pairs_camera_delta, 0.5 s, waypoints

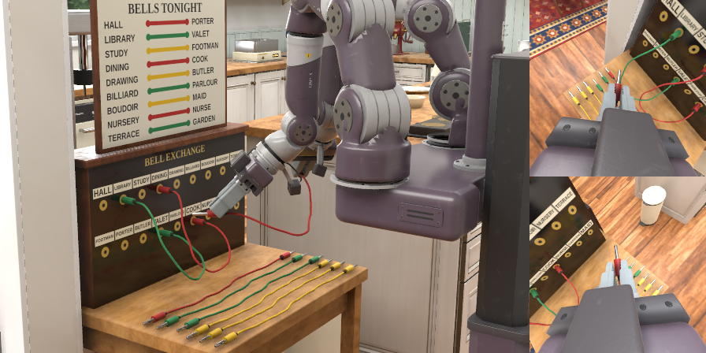R 83 -16 1894, -26 53 81, 95 -2 32, 12. L -91 61 1599, -71 69 10, -13 -28 95, 12. Base. Camera 646, 1 -97 -22

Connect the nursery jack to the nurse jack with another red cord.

R: position x=-82 y=-22 z=+33 rotation rx=-2.4 ry=-32.4 rz=-3.1 grip=-12 | L: position x=+58 y=-33 z=+157 rotation rx=+12.0 ry=+30.4 rz=+4.8 grip=-12 | base forward=+0 left=+0 turn_left=+0.0
